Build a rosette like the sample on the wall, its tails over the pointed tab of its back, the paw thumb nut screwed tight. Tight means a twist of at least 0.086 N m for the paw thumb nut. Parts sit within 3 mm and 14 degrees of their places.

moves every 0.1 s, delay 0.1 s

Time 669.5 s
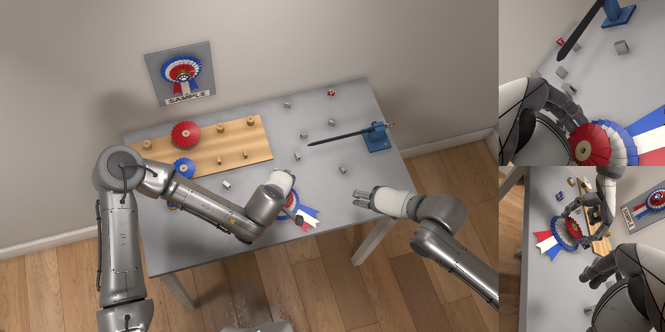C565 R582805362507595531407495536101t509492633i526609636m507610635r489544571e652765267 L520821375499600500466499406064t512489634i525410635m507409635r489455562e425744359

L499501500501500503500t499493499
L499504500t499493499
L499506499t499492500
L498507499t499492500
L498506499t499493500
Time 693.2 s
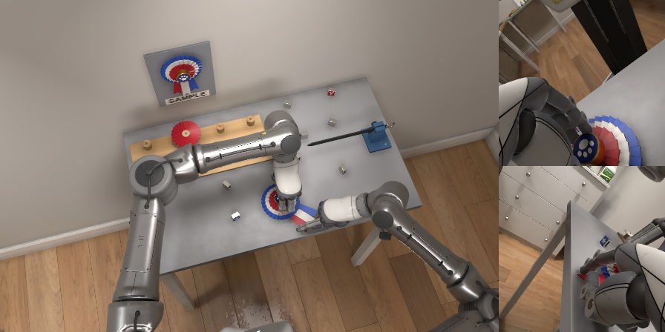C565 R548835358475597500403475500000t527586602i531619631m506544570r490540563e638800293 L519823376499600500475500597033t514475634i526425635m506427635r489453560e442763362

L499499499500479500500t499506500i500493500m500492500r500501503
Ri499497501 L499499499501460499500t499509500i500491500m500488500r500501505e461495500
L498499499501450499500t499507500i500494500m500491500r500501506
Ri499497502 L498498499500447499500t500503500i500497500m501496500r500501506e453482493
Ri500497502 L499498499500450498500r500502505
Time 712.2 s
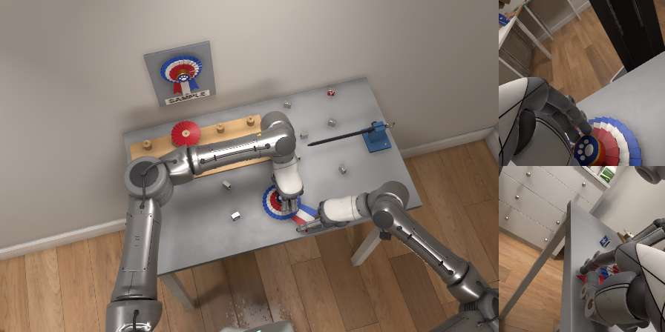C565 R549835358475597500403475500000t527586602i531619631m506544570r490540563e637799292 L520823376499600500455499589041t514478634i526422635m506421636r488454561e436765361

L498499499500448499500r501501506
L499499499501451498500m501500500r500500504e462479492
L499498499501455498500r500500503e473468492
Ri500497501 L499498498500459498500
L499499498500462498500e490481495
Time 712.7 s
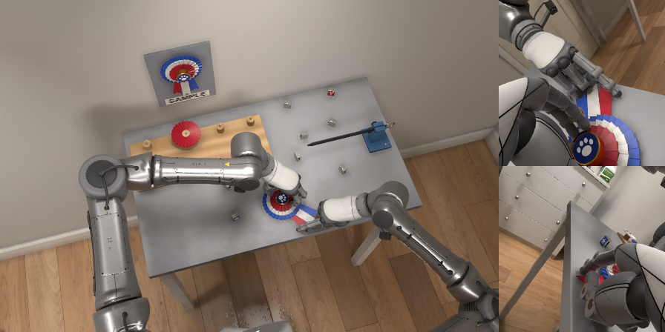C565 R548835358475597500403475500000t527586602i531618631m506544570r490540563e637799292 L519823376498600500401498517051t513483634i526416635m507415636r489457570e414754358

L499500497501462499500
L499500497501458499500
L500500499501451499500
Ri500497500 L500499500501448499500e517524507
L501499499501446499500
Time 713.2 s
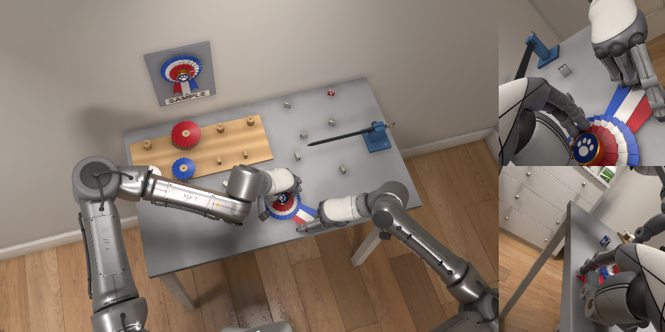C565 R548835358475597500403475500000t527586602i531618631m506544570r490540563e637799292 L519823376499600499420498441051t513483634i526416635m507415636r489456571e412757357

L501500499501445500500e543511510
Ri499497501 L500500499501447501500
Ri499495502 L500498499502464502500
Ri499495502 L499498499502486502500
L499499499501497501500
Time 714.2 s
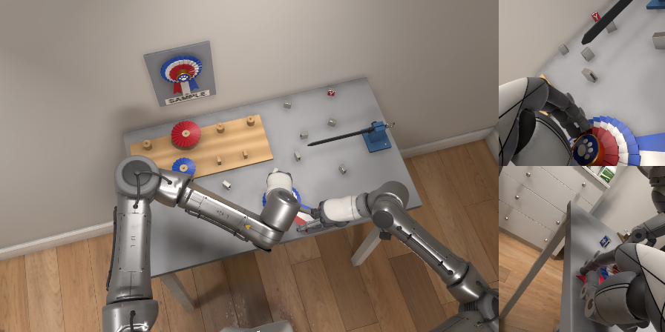C565 R548835358475597500403475500000t527586602i531618631m506544570r490540563e637799292 L520823376500600500500500400050t513482634i526416635m507417636r489456571e432763361

L499500499500501500500t502490501m500506500
Ri500498501 Li500505500m500506500
Lt500500499i500501499m500502499
L499500500500501500500t500493498i499505499m499505498r500500498
L499501500500504500500t501486496i499507498m499508497r500500497
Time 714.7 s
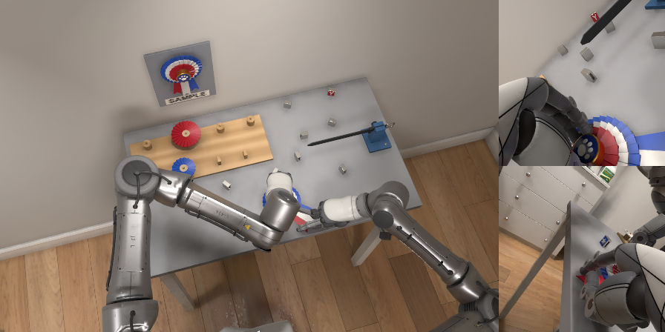C565 R549835358475597500403475500000t527586602i531618631m506544570r490540563e637799292 L520823376500600500499500400033t514474635i526426636m507425636r489456571e431763361

Ri500498500 L499500499500520500500t501483496i499508498r500500497
L498500499500540500500t501482495i499509498m500509497r500500497e462494496
L498500499500551499500t501483496r500500497
L498499499500554499500t501484496r500500497
L498499499499554499500t501484496r500500497e470481491
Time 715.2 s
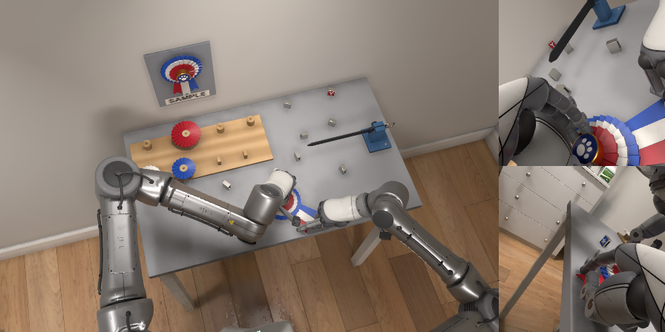C565 R548835358475597500403475500000t527586602i531618631m506544570r490540563e637799292 L520824376499600500459499409030t515473634i526427635m507427635r489456567e419761359

L498500499499552499500t501484496r500499497
L498500500499546499500t501484496r500499497e501460496
L498499501499539499500t501484496r500499497
L499499502500535499500t501484496m500508498r500499498e513482501
Ri500498501 L500499501500537500500t501483496e509524506
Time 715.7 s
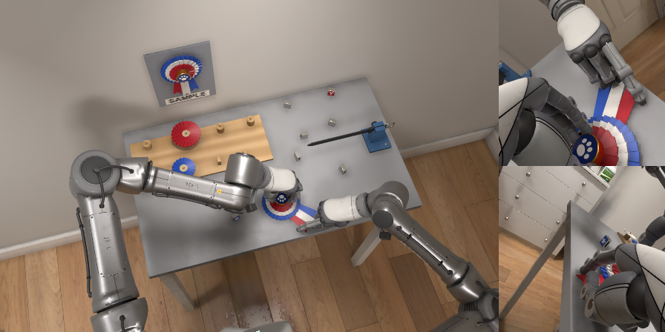C565 R548835358475597500403475500000t527586602i531618631m506544570r490540563e637799292 L519824376499600500401499487030t515473634i526427635m507427635r489455562e414744356

L500499499499541500500t501483496r499498499
L499499498498546500500t500483496
L500499498499550501500t500483496
Ri499498501 L500499497499553501500t500483496
L500499498499554501500t500483496e555515506
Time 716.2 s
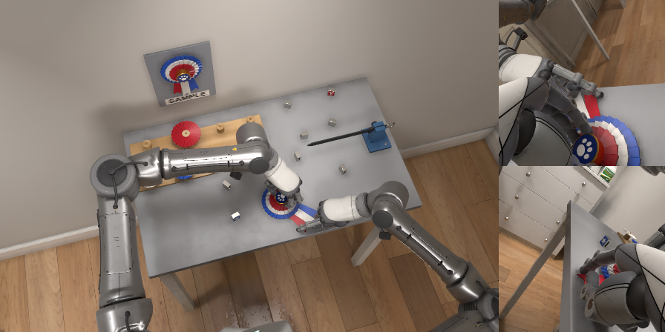C565 R548835359475597500403475500000t527586602i531618631m506544570r490540563e637799292 L519824376500600501416499554030t515473634i526427635m507427635r489453560e423759360

L500499498499548501500t500483496
Ri499498501 L500499498499527501500t500483496
L499499498500508501500t500484496
Lt500484496
L499499499t500483496
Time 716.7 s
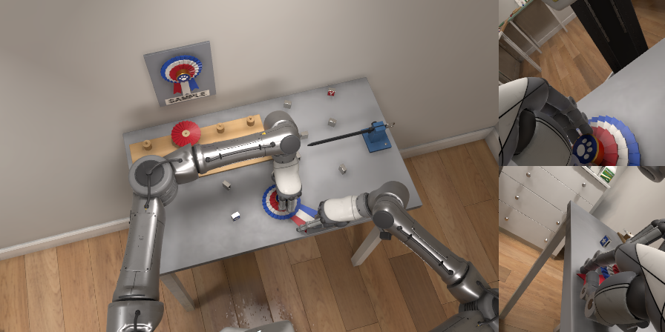C565 R549835358475597500403475500000t527586602i531619631m506544570r490540563e637799292 L519824376500600500475500597030t515473634i526428635m507427635r488453560e441763362

Lt500483495
Lt500489498i499505499m500505499
Lt500497500i500501500m500501500
Ri500498501 Lt500501500i500499500m500499500
L499499499
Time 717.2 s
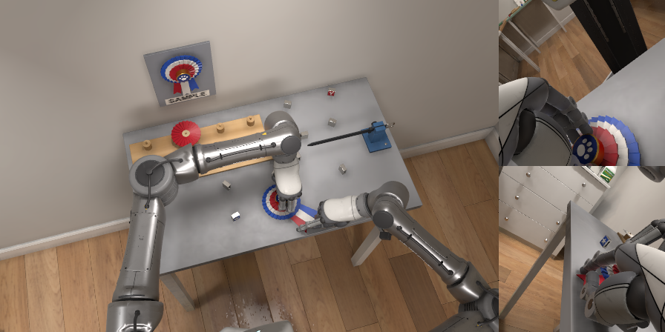C565 R549835358475597500403475500000t527586602i531618631m506544570r490540563e637799292 L520824376500600500475500597031t515474634i526427635m507427636r488453560e442763362

L499498499t500500499i500499500m500499500
L499498499500498500500t500501500i500499500m500499500
L499497499500491500500t499503500i500496500m500496500
Ri500499500 L499498499500473500500t499507500i500492500m500491499r500502504e476494500
L498499500500456500500t499507500i499491500m500491500r501503507
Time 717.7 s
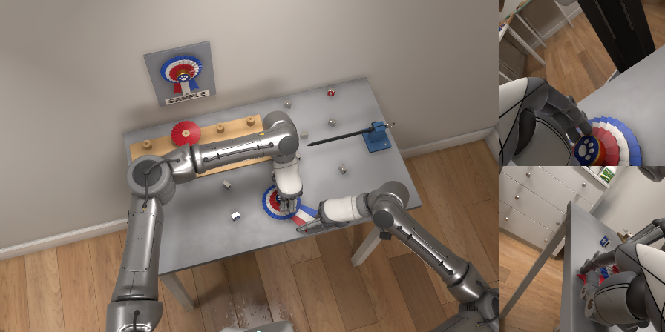C565 R549835358475597500403475500000t527586602i531619631m506544570r490540563e637799292 L520823376499600500464500593038t514477634i526423635m507423636r488453560e440763362

L498499500501449499500t499504500m500494500r501503507
Ri500498501 L498499499501448498500r500501506e454482493
L498498499500452498500r500500504
L499498499500456498500r500500503e477463491
L499499499501459499500
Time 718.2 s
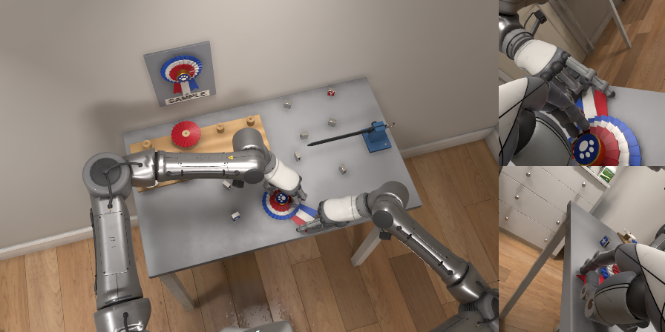C565 R548835358475597500403475500000t527586602i531619631m506544570r490540563e637799292 L519823376498600500404498528051t513482634i525416635m507416636r489456570e418753359

L498499497500463499500e489482494
L499499496500466498500e484513498
L499500498501461499500e488532502
Ri500498500 L499500499501454499500
L500500499501449499500
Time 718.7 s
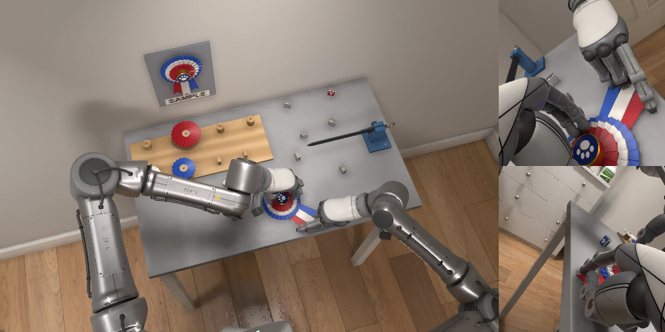C565 R548835358475597500403475500000t527586602i531618631m506544570r490540563e637799292 L519823376498600499410498456051t513482634i525416635m507416636r489456571e412749357

L501500499501447499500e526520508
L501499499502446500500
L500499500502445501500
L500499499501456501500e542506507
L500499499501478501500
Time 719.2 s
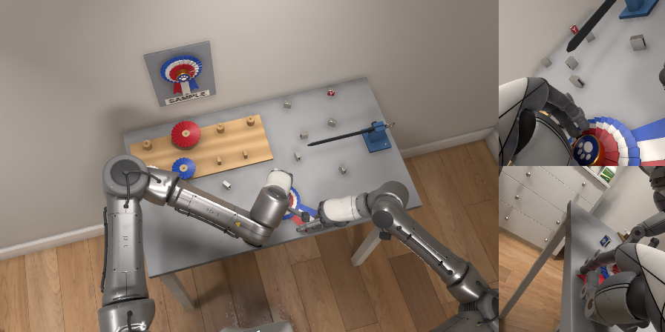C565 R549835358475597500403475500000t527586602i531619631m506544570r490540563e637799292 L520823376501600499488499401051t513482634i525416635m507416636r489456571e426760361

Ri499497501
L498499499501499501500
Ri499497502
Ri500497502
L499500499t501497500i500503500m500504500
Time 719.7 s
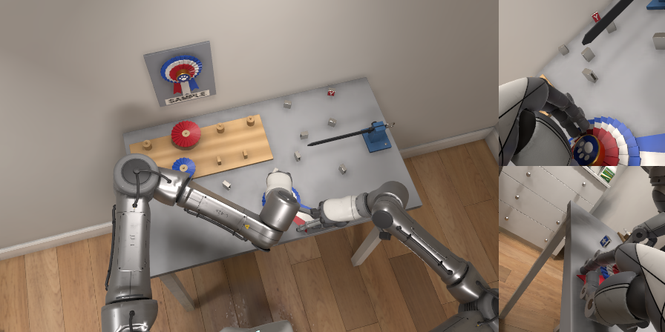C565 R548835358475597500403475500000t527586602i531618631m506544570r490540563e637799292 L520823376500600500500500400051t513482634i525416635m507416636r489456571e432760361

Ri500498501 Lt501493500i500507500m500507500
L499500499t502490500i500510500m500510500
L499501499t502489500i500511500m500511500
Lt501495500i500505500m500506500
Ri500499500 L499500500500501500500t500501500i500501500m500501500
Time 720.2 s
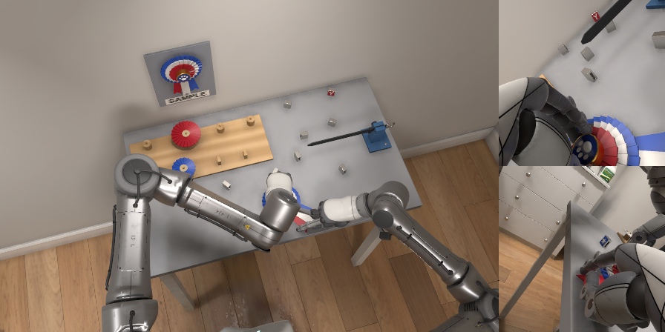C565 R549835358475597500403475500000t527586602i531619631m506544570r490540563e637799292 L520823376500600500500500400032t515474634i526426636m507425636r489456571e432761361

Lt500494498i500503499m500503498
L499500499500502500500t501487497i499506498m500506497r500500497
Ri500498501 L499501499500512500500t502482496i499508498m499508497
L499500499500533500500t501484496r500500497
L498500499500548500500t501483496i499508498m500508497r500500497e458492493
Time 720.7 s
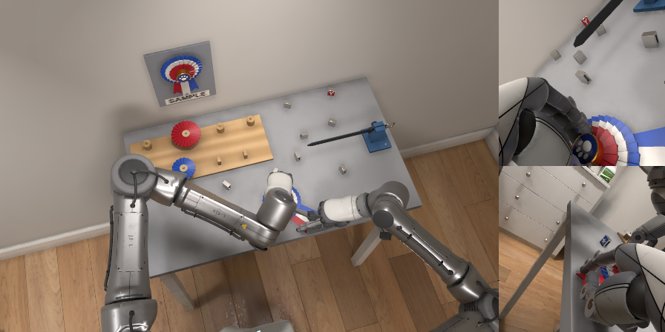C565 R549835358475597500403475500000t527586602i531619631m506544570r490540563e637799292 L520824376499600500485500401030t515473634i525427635m507427635r489456568e430761361

L498500499500554499500t501484496i499509498r500500497
Ri499498500 L498500499499554499500t501484496r500500497
L498500499499553500500t501484496r500499497
L498500499499549499500t501484496r500499497e498462495
L499500500499541499500t501484496r500499497
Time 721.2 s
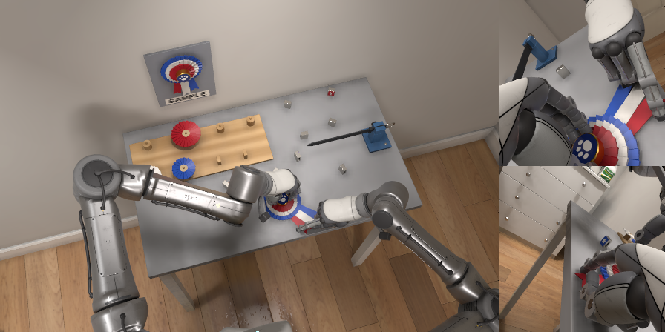C565 R548835358475597500403475500000t527586602i531619631m506544570r490540563e637799292 L520824376498600500409498458030t515473634i525427635m507427635r489456564e412753357

Ri499497501 L499500501500535499500t501484496r500499498
L499500501500533500500t501484496r500499498e508506503
L499500500500537500500t501484496r500499499e503546508
Ri500496502 L499500499499543500500t501484496r500499499
L499500498499548501500t501484496
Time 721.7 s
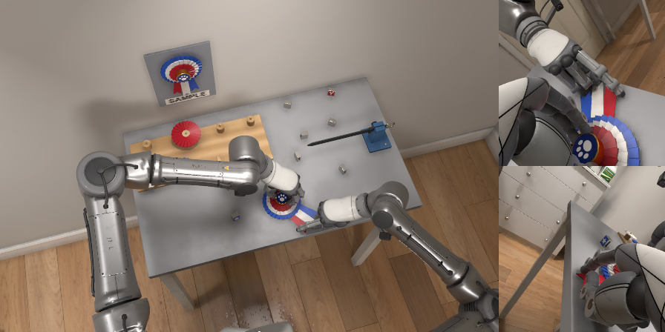C565 R548835358475597500403475500000t527586602i531619630m506544570r490540563e637799292 L520824376499600501402499519030t515472634i525427635m507427635r489454561e415749358

L500500498499552501500t501484496
L500500498499554501500t501484496
L500500498500554501500t501484496e557512504
L500500498500540501500t500484496
L499500498499519501500t500484496
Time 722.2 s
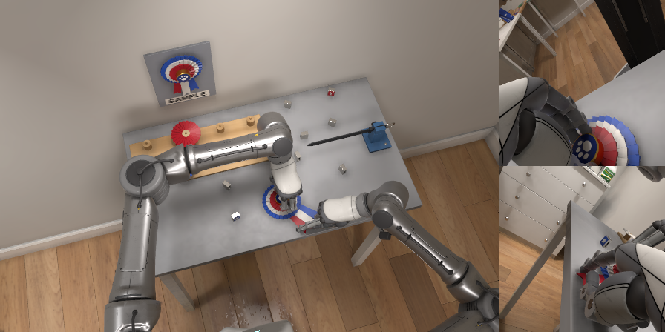C565 R548835358475597500403475500000t527586602i532619631m506544570r490540563e637799292 L519824376501600501460500592030t515473634i525427635m507427635r489454560e436763362

Ri498495502 Lt500484496m500508498
Lt500484496
Lt500484496
Lt500485496i500508498
Ri498495502 Lt500493498i500504499m500504499
Lt500499500i499500500m500499500
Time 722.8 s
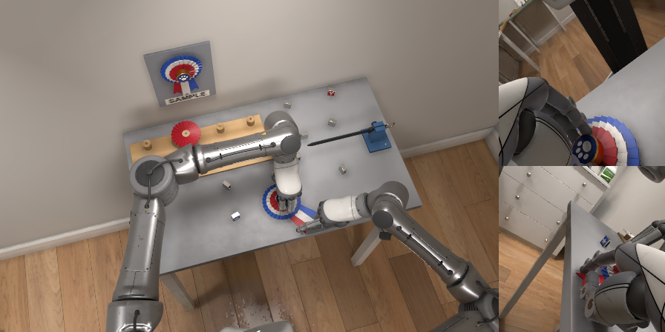C565 R548835358475597500403475499000t527586602i531619631m506544570r490540563e637799292 L520824376500600500475500597030t515473634i525427635m507427635r489454560e442764362

L499499499t500501500i499499500
Li500499500m500498500
L499498499500499500500i500499500
L499497499500497500500t500501500i500498500m500498500
Ri499495501 L499497499501488500500t499505500i500494500m500494500r500501501
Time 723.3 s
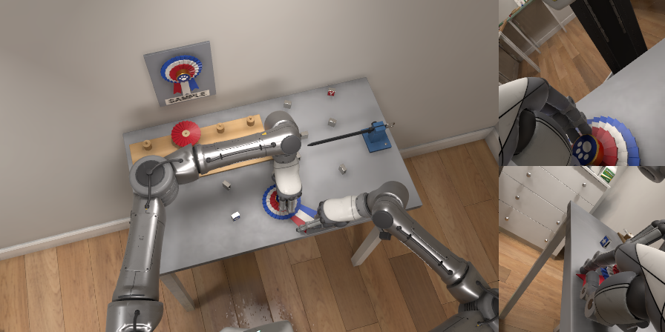C565 R548835358475597500403475499000t527586602i531619631m506544570r490540563e637799292 L520824376500600500475500597034t514475634i525425635m507425635r489454560e442764362

L499499499501474500500t498509500i500491500m500489500r500502505e475496500
L498499499500464499500t499507500m500492500r500503507
Ri499496501 L499498499500460499500t499503500i501496500m500496500r500502508
L499499499500459499500r500501506e463488495
L499499499500459498500r500500504
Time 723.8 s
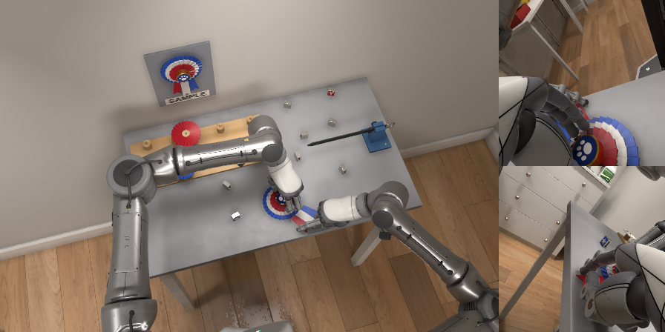C565 R548835358475597500403475500000t527586602i531617631m506544570r490540563e637799292 L520823376498600500431499573051t513483634i525416635m507415636r489457567e428761361

Ri499496501 L499499500500459498500
L498499499500459499500
Ri500497501 L499499498500470499500e487476494
L500498497500487498500
Ri500497502
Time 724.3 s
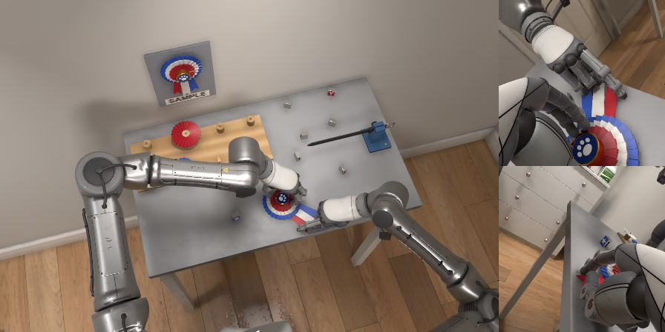C565 R548835358475597500403475500000t527586602i530617631m506544570r490540563e637799292 L519823376498600499400499510051t513483634i526416635m507415636r489457571e415749357

Ri500497502
Ri500496502
Ri500497501
Lt500498500i500502500m500502500
Ri500498501 L499500500t501494500i500506500m500506500
Lt501491500i500509500m500509500
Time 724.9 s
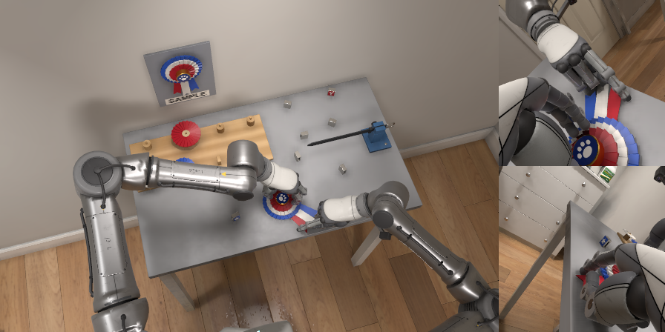C565 R548835358475597500403475500000t527586602i531617632m506544570r490540563e637799292 L520823376500600500400500507051t513483634i526416635m507415636r489457571e414748357

Ri500498501 L499500499t502489500i500511500m500511500
Lt500499500i500501500m500501500
Lt500496499i499502499m500502499r500500499
Ri500499500 Lt501489497i499505498m500504497r500500497
L499500499501501500500t501483496i499508498m500508497
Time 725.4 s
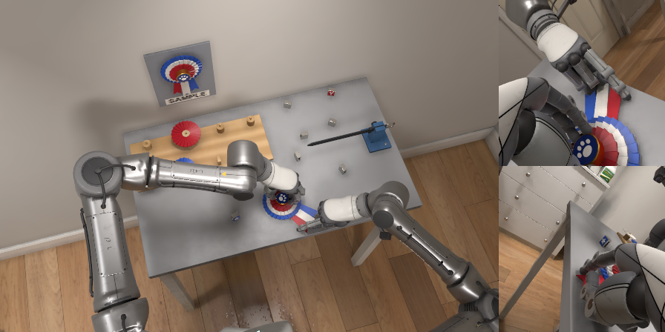C565 R549835358475597500403475500000t527586602i531618632m506544570r490540563e637799292 L520823376500600500400500508034t515474634i526424635m507424635r489457570e414748357

Lt501485497r500500497
Lt501486496i499508498m500508498r500500497
Lt501486496i499509498r500500497
Lt500486496r500500497
Lt500486497r500499497
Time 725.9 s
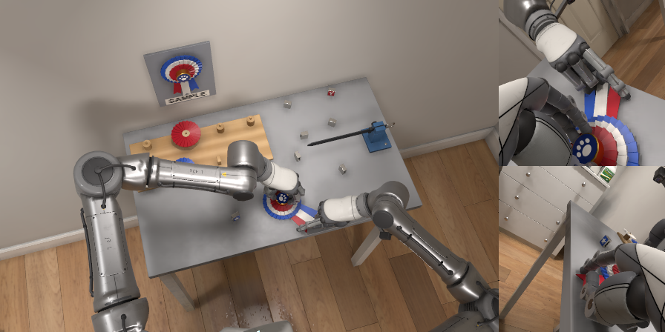C565 R549835358475597500403475500000t527586602i531618631m506544570r490540563e637799292 L520824376500600500400500508031t515473633i526426635m507425635r489457565e414748357

L499500499500501500500t500485497i499508499r500499497
L499500499500506500500t500485497r500499497
L499500500500522500500t501485496r500499498e507530505
L499500500500536500500t500485496
L499500498499528500500t500486496r500498499
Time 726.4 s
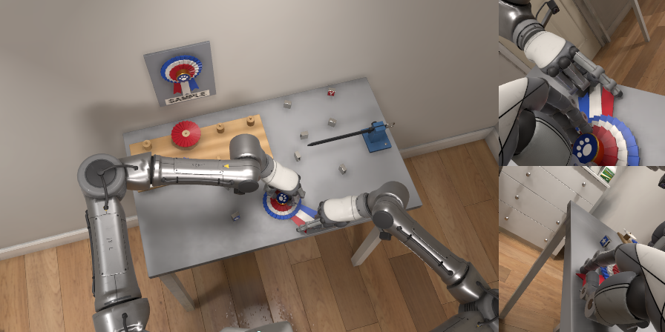C565 R549835358475597500403475500000t527586602i531619631m506544570r490540563e637799292 L520824376500600501405499530030t515472634i526426635m507426635r489455561e415754358

L499500497499512500500t500486497
Lt500487497
Lt500487497i499508498
Ri498496501 L499500499t500486497
L499500499500502500500t500486497
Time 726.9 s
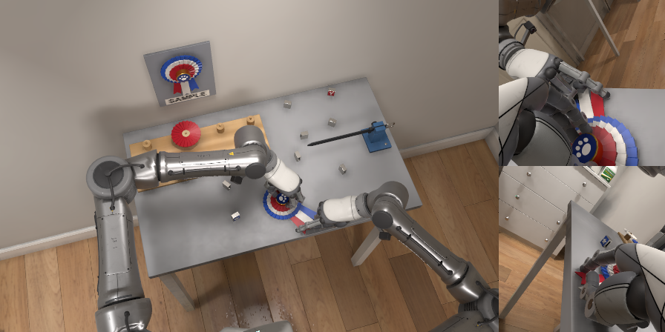C565 R548835358475597500403475499000t527586602i532620630m506544570r490540563e637799292 L520824376500600500411500547030t515472633i526426635m506426635r489453560e419759359

Ri498495502 L499500499500515500500t500486497
L499500499500529500500t500486497
L500500499500523500500t500487497
Ri498495502 L500500499500509500500t499487496
Ri497494502 Lt499487496
